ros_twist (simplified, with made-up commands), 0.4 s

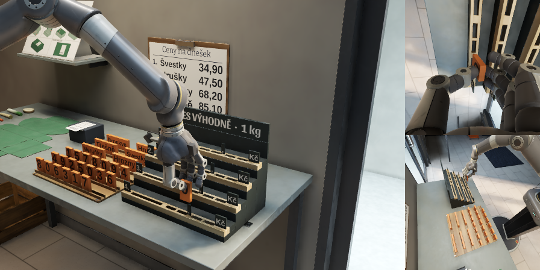R 567 -460 994, 20 6 -98, 95 24 21, 8, tips 0 0 170, 30 37 178, 0 30 179, -30 37 178. Camera -56 -1275 1517, 61 71 -34, 76 -65 0

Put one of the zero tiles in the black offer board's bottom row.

twist: {linear: {x: 0.055, y: -0.154, z: -0.002}, angular: {x: 0.01, y: -0.01, z: 0.00}}
gripper: {position: 0.000}
thumb: {thumb_x: 0.000, thumb_y: 0.000, thumb_z: 0.000}
index: {index_x: 0.000, index_y: 0.000, index_z: 0.000}
middle: {middle_x: 0.000, middle_y: 0.000, middle_z: 0.000}
ring: {ring_x: 0.000, ring_y: 0.000, ring_z: 0.000}
